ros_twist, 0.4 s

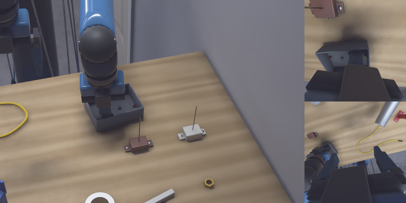R 611 -9 242, 0 0 -100, 0 -100 0, 94. L 553 178 24, -5 7 -100, -11 -99 -6, 0. Camera 1355 82 905, -67 17 -72, 20 98 5

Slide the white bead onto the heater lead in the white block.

right_twist: {linear: {x: 0.000, y: 0.000, z: 0.000}, angular: {x: 0.00, y: 0.00, z: 0.00}}
right_gripper: {position: 0.094}
left_twist: {linear: {x: 0.002, y: 0.013, z: 0.002}, angular: {x: 0.00, y: 0.02, z: -0.72}}
left_gripper: {position: 0.000}
